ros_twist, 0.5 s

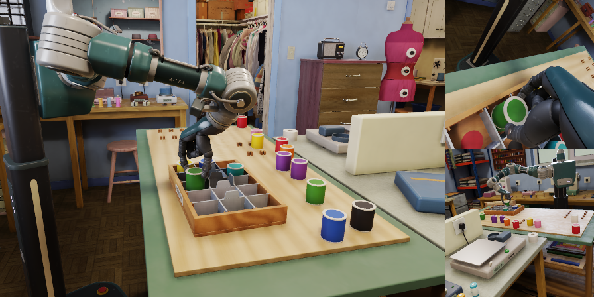R 157 -526 91, -1 1 -100, -18 98 1, 26, tips 15 19 124, 16 73 125, 6 45 62, -10 42 56, -22 42 51. Base. Camera -282 -1132 369, 63 72 -29, 76 -65 1

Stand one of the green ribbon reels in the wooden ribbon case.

twist: {linear: {x: -0.001, y: -0.001, z: -0.033}, angular: {x: 0.00, y: 0.00, z: 0.00}}
gripper: {position: 0.011}
thumb: {thumb_x: 0.003, thumb_y: -0.001, thumb_z: 0.000}
index: {index_x: 0.000, index_y: 0.000, index_z: 0.000}
middle: {middle_x: 0.000, middle_y: 0.000, middle_z: 0.000}
ring: {ring_x: 0.000, ring_y: 0.000, ring_z: 0.000}
little: {little_x: 0.000, little_y: 0.000, little_z: 0.000}
cmd_vel: {linear: {x: 0.000, y: 0.000}, angular: {z: 0.000}}
